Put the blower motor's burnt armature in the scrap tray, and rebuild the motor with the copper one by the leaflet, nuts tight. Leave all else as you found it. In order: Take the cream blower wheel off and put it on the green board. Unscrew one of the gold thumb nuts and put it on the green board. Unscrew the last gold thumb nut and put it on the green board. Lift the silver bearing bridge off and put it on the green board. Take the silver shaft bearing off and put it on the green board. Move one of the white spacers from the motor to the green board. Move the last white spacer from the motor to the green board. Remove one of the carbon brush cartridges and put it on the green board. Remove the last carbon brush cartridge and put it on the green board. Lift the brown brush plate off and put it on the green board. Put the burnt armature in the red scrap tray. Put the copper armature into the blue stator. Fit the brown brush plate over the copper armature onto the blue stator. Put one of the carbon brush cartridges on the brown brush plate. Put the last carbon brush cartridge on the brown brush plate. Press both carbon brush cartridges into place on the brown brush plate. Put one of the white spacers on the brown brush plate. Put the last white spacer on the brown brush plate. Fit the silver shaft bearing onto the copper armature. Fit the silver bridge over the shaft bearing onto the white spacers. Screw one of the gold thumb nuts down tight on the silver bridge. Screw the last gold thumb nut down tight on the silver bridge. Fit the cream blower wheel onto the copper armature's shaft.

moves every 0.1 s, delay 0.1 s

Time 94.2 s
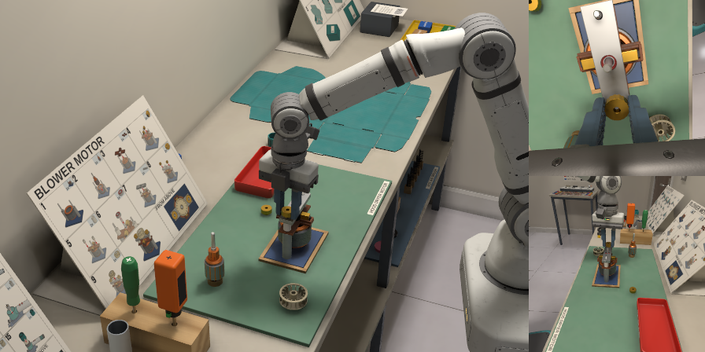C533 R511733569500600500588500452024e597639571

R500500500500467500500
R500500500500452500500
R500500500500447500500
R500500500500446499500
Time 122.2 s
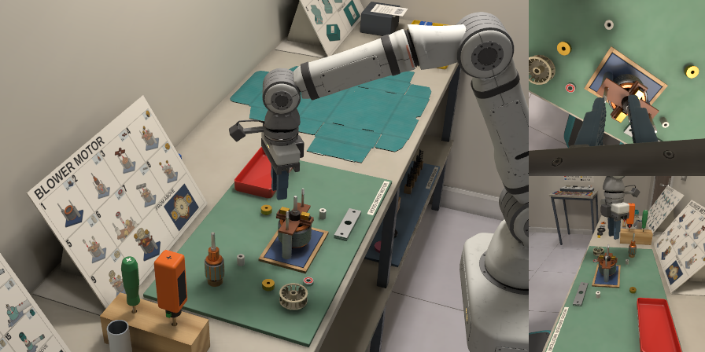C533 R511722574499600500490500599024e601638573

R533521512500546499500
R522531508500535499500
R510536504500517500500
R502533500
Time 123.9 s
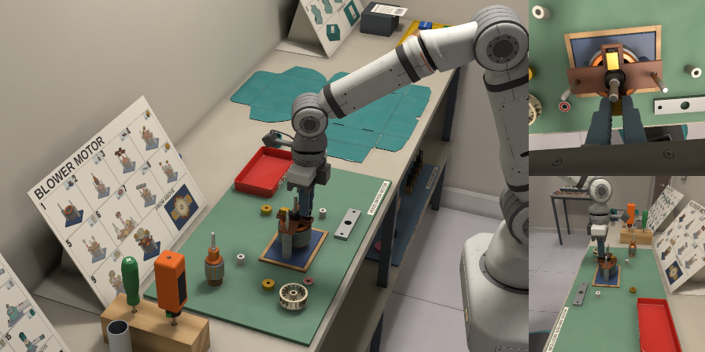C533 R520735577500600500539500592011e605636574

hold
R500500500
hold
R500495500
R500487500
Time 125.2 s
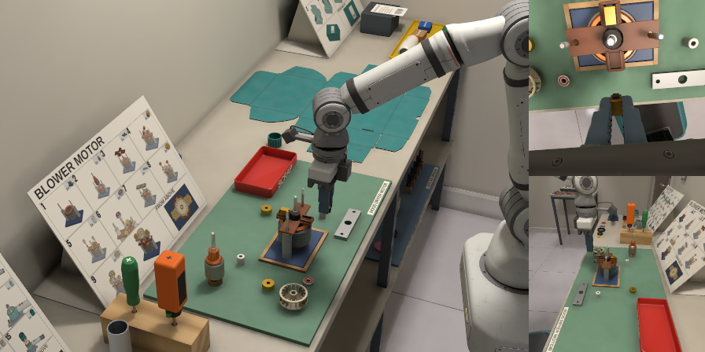C533 R533737571500600500539500592011e615633572

R512548495
R505543498
R501532500
R500521500
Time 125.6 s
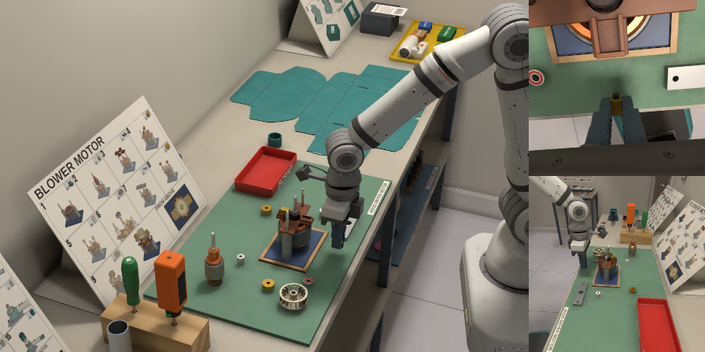C533 R538755570500600500539500592011e608635572

R500511500
R500504500
hold
hold
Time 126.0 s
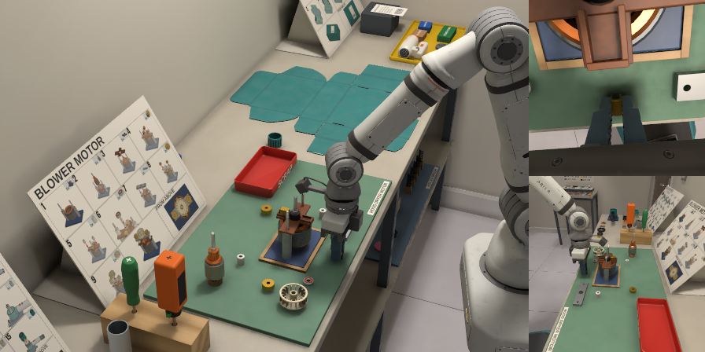C533 R538761570500600500539500592011e604637571

R500501500500500499513
hold
hold
hold
hold
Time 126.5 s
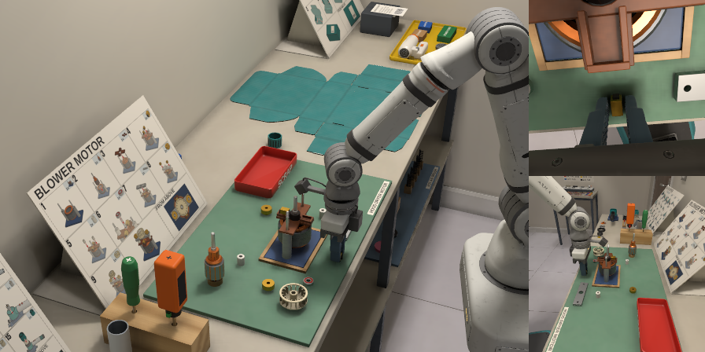C533 R538761570500600500539500592022e604637571

hold
R500494500
R500485500
R500473501
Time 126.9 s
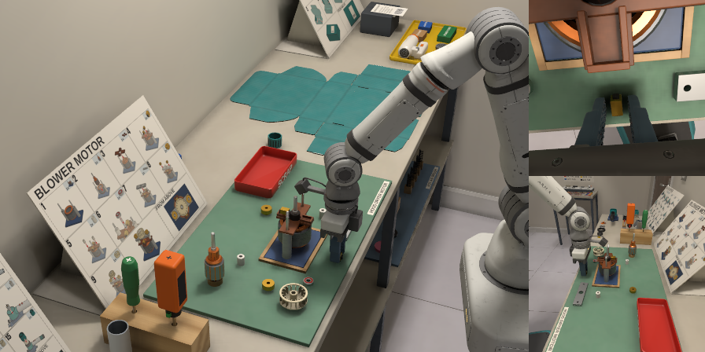C533 R538760570501600500539500592024e604637571

R499461501
R495451502
R490444504
R483443508500500500500
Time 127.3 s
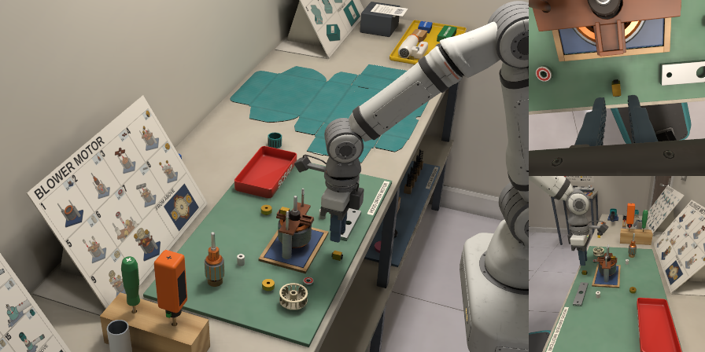C533 R537744570500600500539500592024e614634572

R475445511
R465456516
R455472521
R453498521
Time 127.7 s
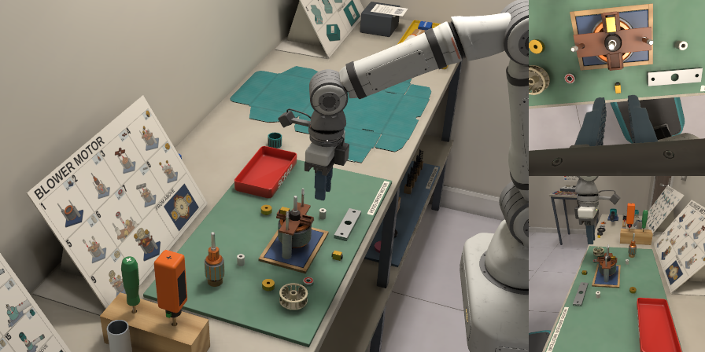C533 R524720576500600500539500592024e611635573

R461528517
R475544511
R489545505
R498536501
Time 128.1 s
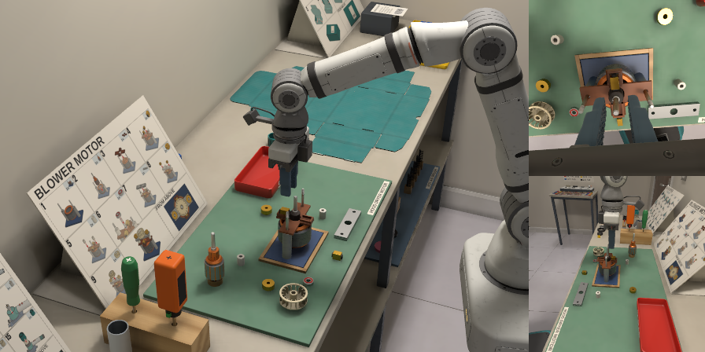C533 R510729582501600500539500592024e598639575

R500525500
R500514500500500500476
hold
R501501500
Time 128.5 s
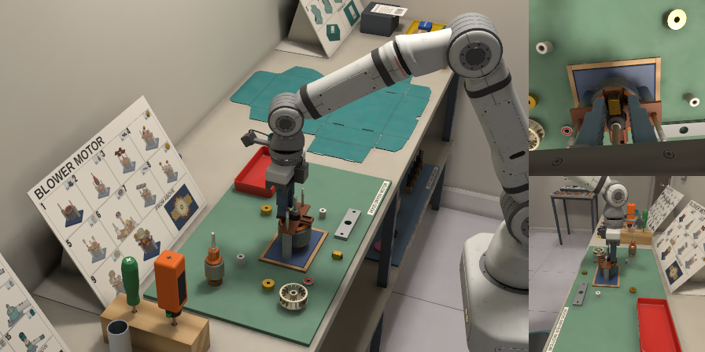C533 R510740582500600500539500592020e593641576

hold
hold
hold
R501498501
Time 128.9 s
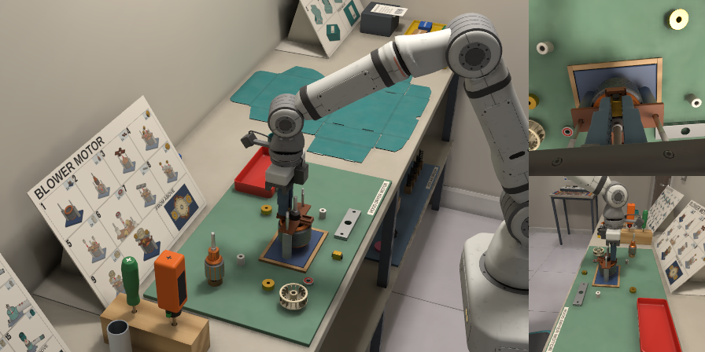C533 R510740582500600500539500592011e593641576

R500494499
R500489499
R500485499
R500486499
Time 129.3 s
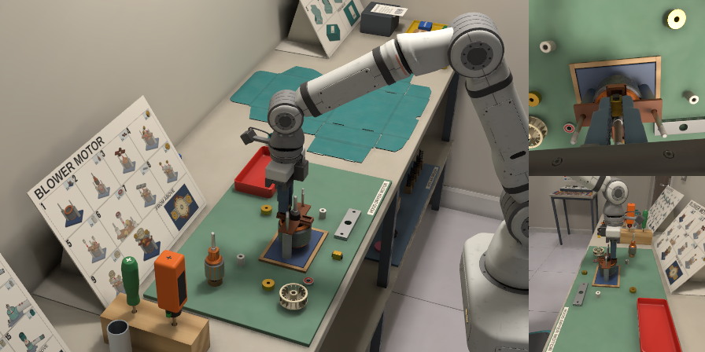C533 R509736581500600500539500592012e595640576

hold
hold
hold
hold
R500491501
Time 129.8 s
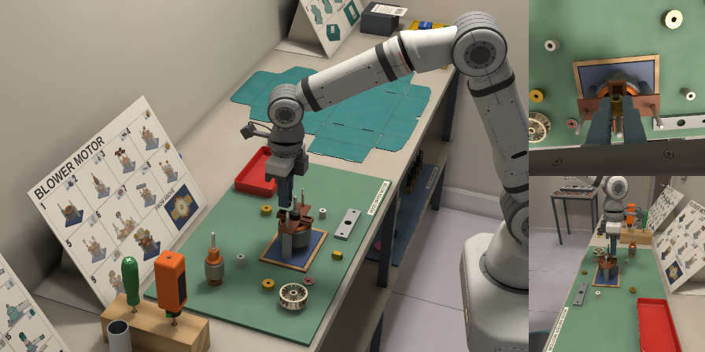C533 R510734581501600500539500592011e595640575

R500482501
R500472500
R503469497
R516479485
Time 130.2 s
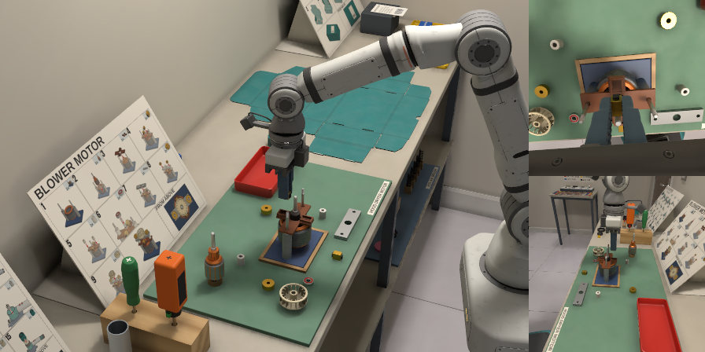C533 R510727581500600500539500592011e597639575

R530496473
R537513467
R536525468
R532535471
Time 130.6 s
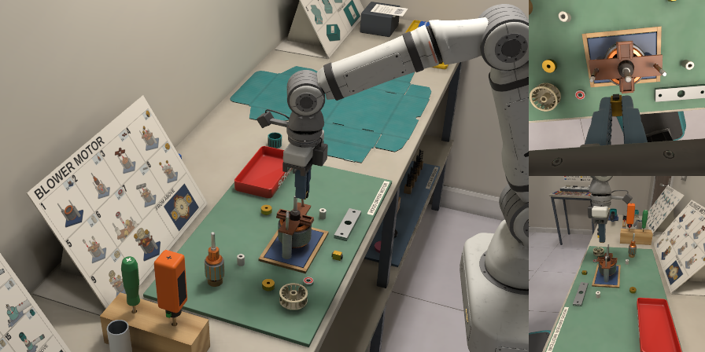C533 R520725572500600500539500592011e608635572

R527541475
R519547482
R512550489
R506547495
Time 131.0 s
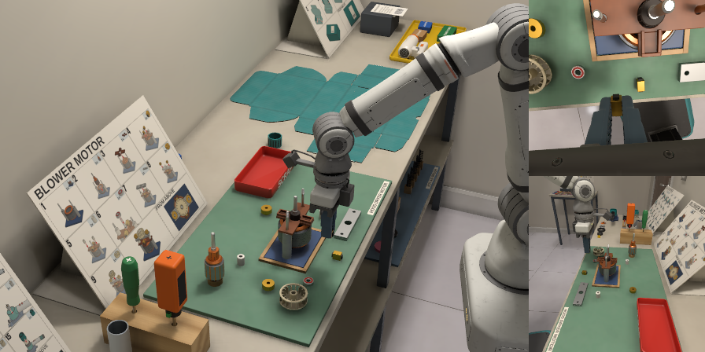C533 R533745561501600500539499592011e608635569

R502539498
R500526500
R500515500
R501507501
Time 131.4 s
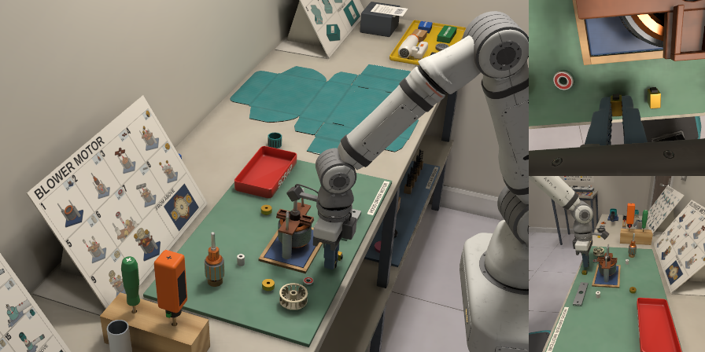C533 R533759560501600500539500592011e601638568

hold
hold
R500501500500500500513
hold
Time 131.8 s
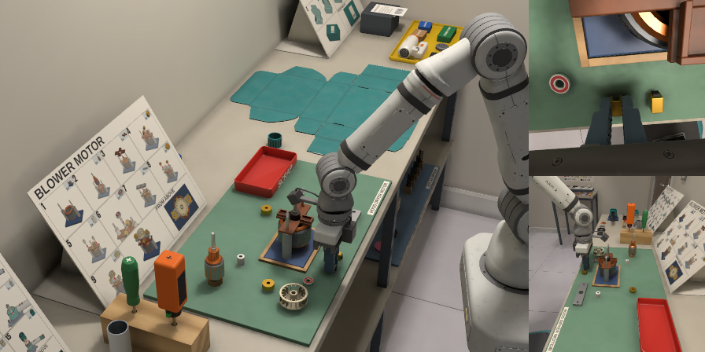C533 R534761560500600500539500592011e600638568

hold
hold
hold
hold
R500494500
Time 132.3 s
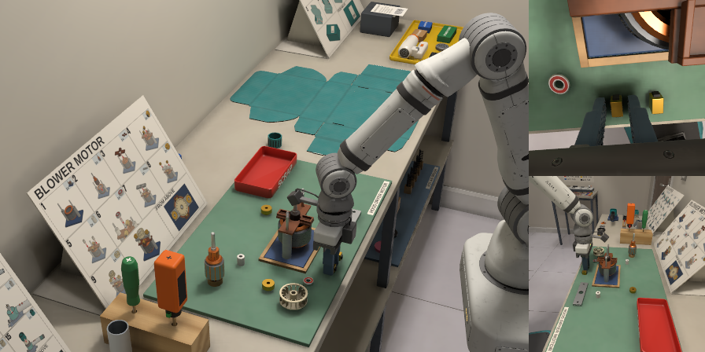C533 R534761560500600500539500592024e600638568

R500485500
R499473501500496500540
R498462502500490500540
R494452506500481500540
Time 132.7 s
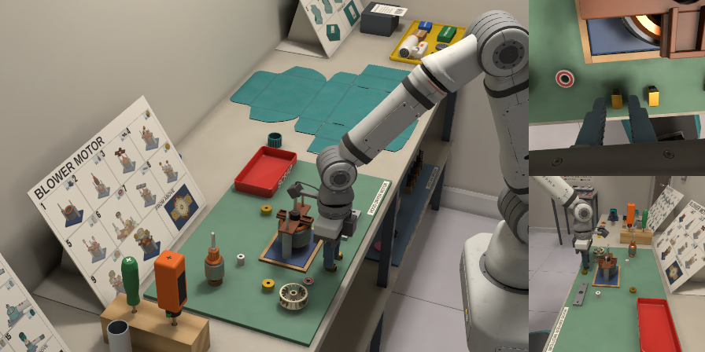C533 R533755560500600500537500593026e604637569

R489446512500470500540
R483448518500461500540
R479455522501454500539
R476466525501450500500
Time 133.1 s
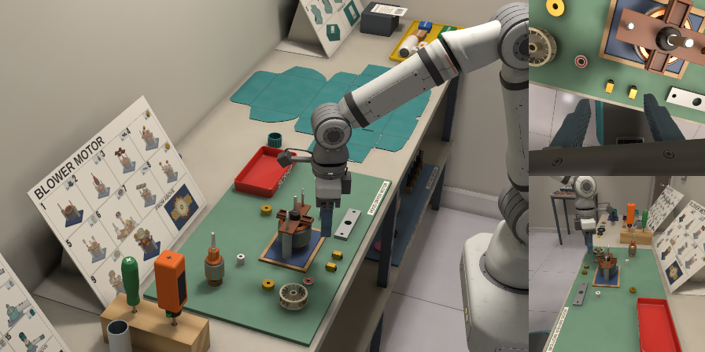C533 R529733565500600499496501600062e613634571

R475476526500448499500
R476487525500448500500
R480497521501448500500
R487514515501460500500
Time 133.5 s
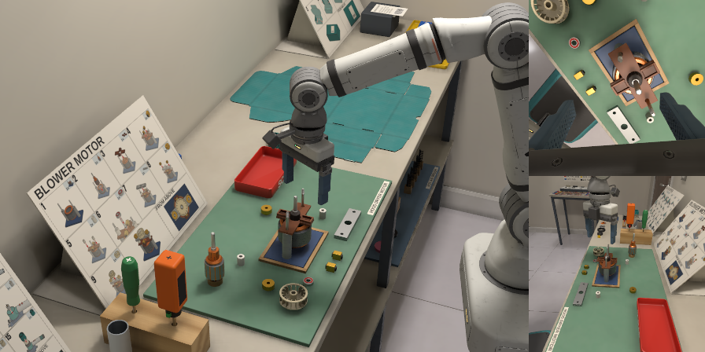C533 R518722575500600499428501569092e607635573

R493535507500481500500
R498545501
R500540500
R501529500
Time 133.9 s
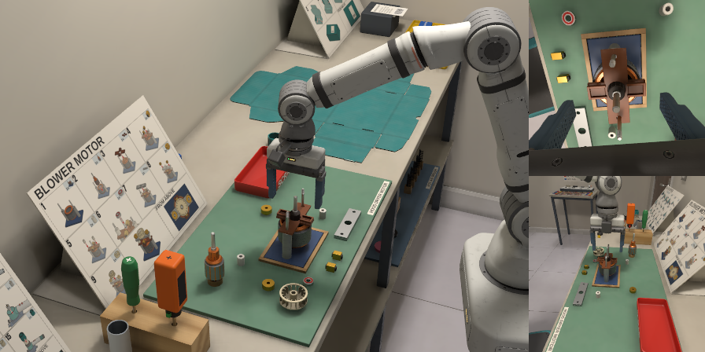C533 R515734579501600500408501539092e600638575

R501519500
R500510500500500501460
R500503500500500501460
R500500500500500500460
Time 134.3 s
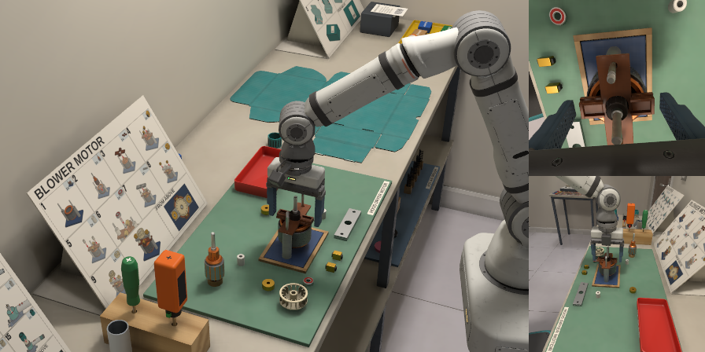C533 R515743579500600500408500539092e596640575

R500499500500500500460
R500500500500500500460
R500500500500500500490
R500500500500500500490
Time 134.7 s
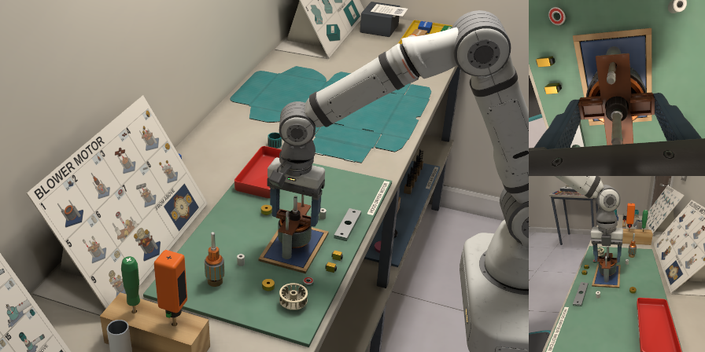C533 R515743579500600500408500539077e596640575

R500500500500500500490
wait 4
R500492500
R500484500
R500475500
R500469500
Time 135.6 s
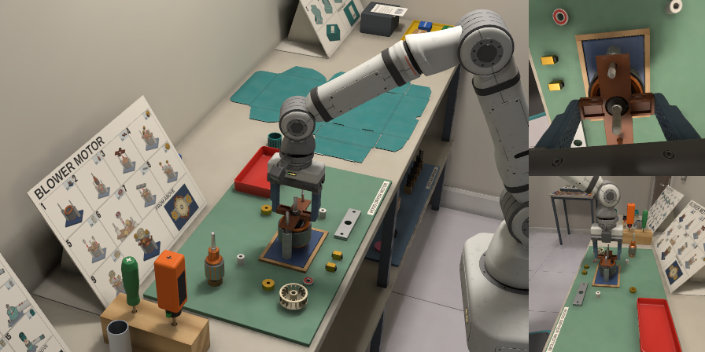C533 R515739579500600500408500539077e598639575

R500464500
R497463502
R480475509
R460492517
